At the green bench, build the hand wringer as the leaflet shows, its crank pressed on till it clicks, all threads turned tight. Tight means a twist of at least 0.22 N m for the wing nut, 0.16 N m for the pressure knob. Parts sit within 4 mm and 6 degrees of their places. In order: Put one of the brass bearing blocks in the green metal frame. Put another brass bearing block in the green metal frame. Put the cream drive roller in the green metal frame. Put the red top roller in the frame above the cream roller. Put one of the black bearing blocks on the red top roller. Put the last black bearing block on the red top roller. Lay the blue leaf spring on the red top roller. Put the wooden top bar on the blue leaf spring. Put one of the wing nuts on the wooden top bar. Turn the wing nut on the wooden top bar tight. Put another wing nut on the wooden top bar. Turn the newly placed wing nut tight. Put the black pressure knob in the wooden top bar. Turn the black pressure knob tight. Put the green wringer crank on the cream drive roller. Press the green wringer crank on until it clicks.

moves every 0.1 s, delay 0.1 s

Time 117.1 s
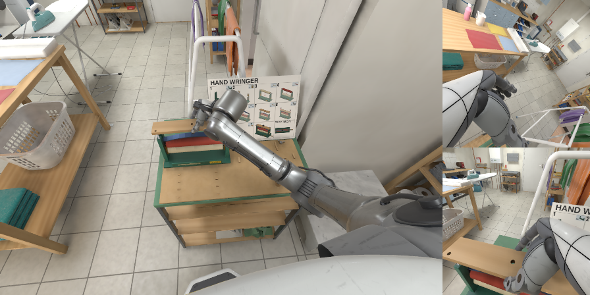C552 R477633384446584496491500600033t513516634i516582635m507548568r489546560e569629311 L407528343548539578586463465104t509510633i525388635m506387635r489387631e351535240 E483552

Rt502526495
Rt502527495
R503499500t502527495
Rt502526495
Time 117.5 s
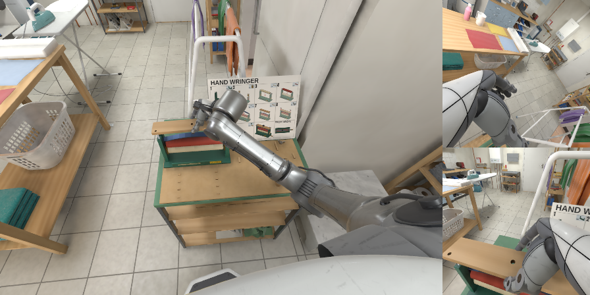C552 R477633384446584496491500600033t513516634i515582635m507548568r489546560e570629311 L407528343548539578586463465104t509510633i525388635m506387635r489387631e351535240 E483552

R503498500t502526495
R502498499t502526495
Rt501526495i504475494
Rt501526495
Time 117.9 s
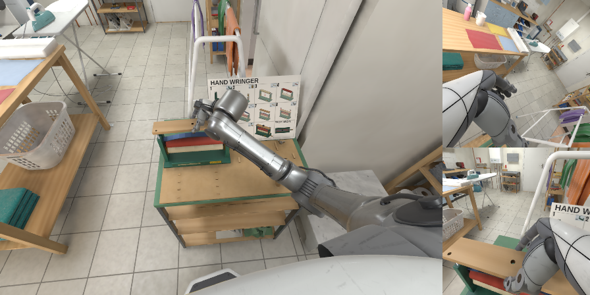C552 R477633385446584496491500600033t513516634i515582635m507548568r489546560e570629311 L407528343548539578586463465104t509510633i525388635m506387635r489387631e351535240 E483552

Rt501527495
Rt501528494i502473493
R501500500500500501500t501529494i502472493
R501502500t501529494i503472493
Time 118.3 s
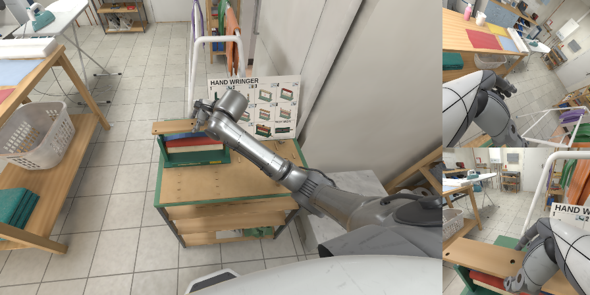C552 R477633385446584496491500600033t513516634i517582635m507548568r489546560e570629311 L407528343548539578586463465104t509510633i525388635m506387635r489387631e351535240 E483552

R502503500500500502500t501528494
R502502500t501527494i504473493
R502502501500500502500t501527494
R501503500t501528494
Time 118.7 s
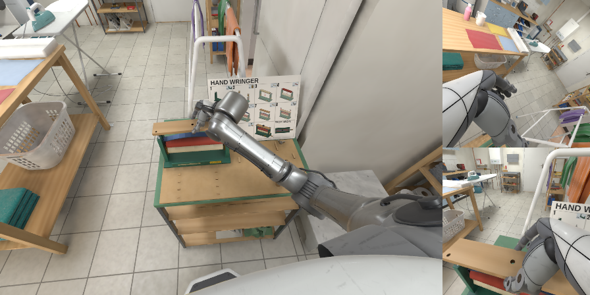C552 R477634385444583495491499600033t513516634i517582635m507548568r489546560e570630309 L407528343548539578586463465104t509510633i525388635m506387635r489387631e351535240 E483552

R501505500t501529494
R501505499500500501500t501529494
R502505499t501529494
R502504499t501528494
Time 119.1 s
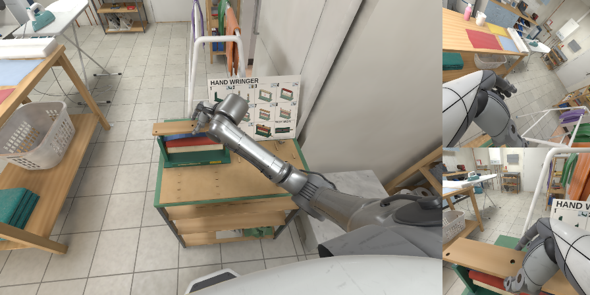C552 R477636385443582495491499600033t513516634i517582635m507548568r489546560e570630309 L407528343548539578586463465104t509510633i525388635m506387635r489387631e351535240 E483552

Rt501529494i502472493
R501504499t501529494
Rt502530493
Rt502529494i504472493
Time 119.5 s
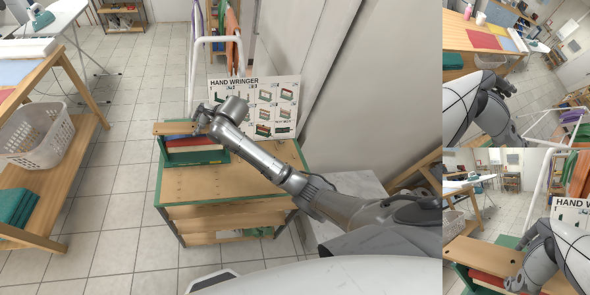C552 R477637385443582495491500600033t513516634i516582635m507548568r489546560e570631308 L407528344548539578586463465104t509510633i525388635m506387635r489387631e351535240 E483552

Rt501528494i504473493
Rt501527495
Rt501527495i503474494
R501497500t501528494
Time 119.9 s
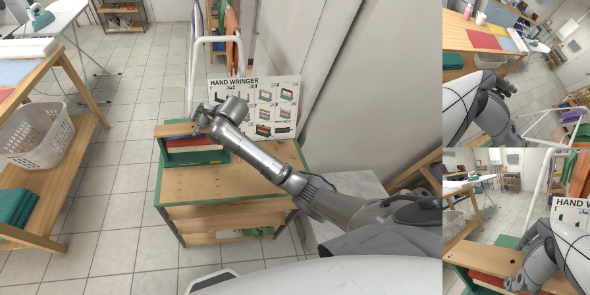C552 R477637385443582495491500600033t513516634i517582635m507548568r489546560e570631308 L407528343548539578586463465104t509510633i525388635m506387635r489387631e351535240 E483552

R501495500500499500500t501528494
R502492499t501528494i503473493
R502490499t501529494
R502491499t501529494i502472493
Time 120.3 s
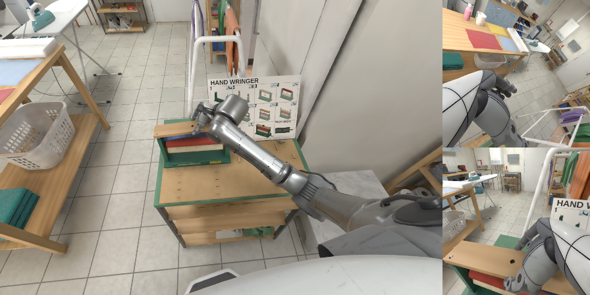C552 R477635385443582495491500600033t513516634i517582635m507548568r489546560e570630309 L407528343548539578586463465104t509510633i525388635m506387635r489387631e351535240 E483552

R502493499t501529494
Rt501529494i503472493
Rt501528494
Rt501527494i504473493
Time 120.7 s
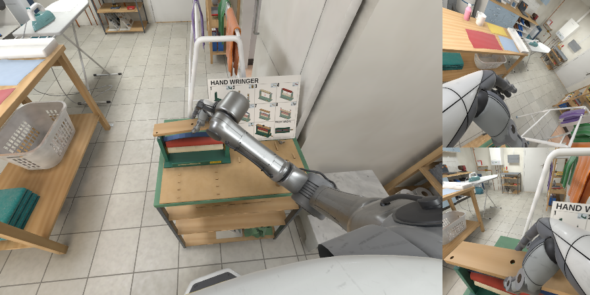C552 R477633385443582495491500600033t513516634i516582635m507548568r489546560e570630310 L407528343548539578586463465104t509510633i525388635m506387635r489387631e351535240 E483552

Rt501527494
Rt501529494
R502499499500500501500t501529494i503472493
R502499499500500502500t501529494
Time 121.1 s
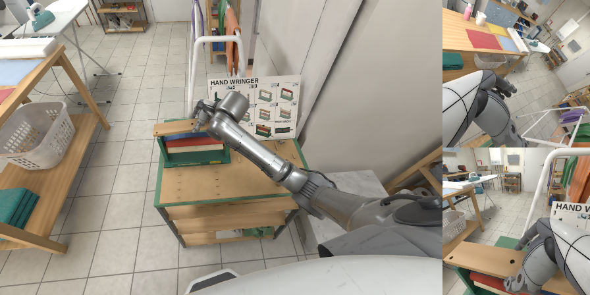C552 R477634385443582495491500600033t513516634i517582635m507548568r489546560e570630309 L407528343548539578586463465104t509510633i525388635m506387635r489387631e351535240 E483552

R503500499499500503500t501529494
R504502499499500504500t501529494
R504503499499500504500t501528494e505502496
R504503499500500504500t501528494e505502496
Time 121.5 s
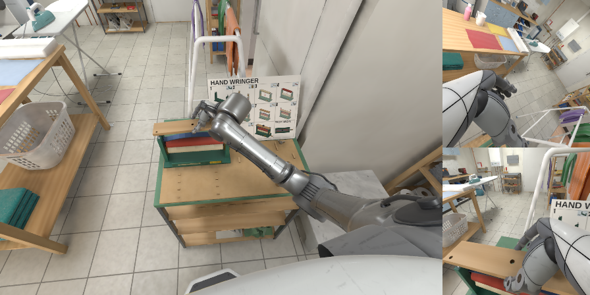C552 R478635385439579494491500600033t513516634i517582636m507548568r489546560e572631308 L407528343548539578586463465104t509510633i525388635m506387635r489387631e351535240 E483552

R504504499t501528494e503502497
R503505499t501529494e501501497
R503504499500500501500t501529494e501500499
R503502499t501529494
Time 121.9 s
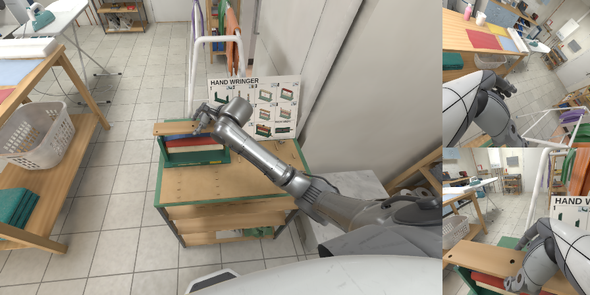C552 R478637385437578495491500600033t513516634i517582636m507548568r489546560e572632306 L407528343548539578586463465104t509510633i525388635m506387635r489387631e351535240 E483552

Rt501528494
R502499500t501528494
Rt502528494
Rt502529494
Rt502529494
R503497499t502529494
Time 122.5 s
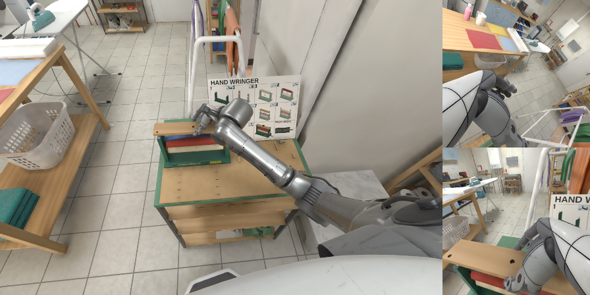C552 R478637385437577495492500600033t513516634i517582636m507548568r489546560e573632306 L407528344548539578586463465104t509510633i525388635m506387635r489387631e351535240 E483552

R503495499t502528494i502473493
R502492500t502528494
R502489500t502528494
R503490500t502528494
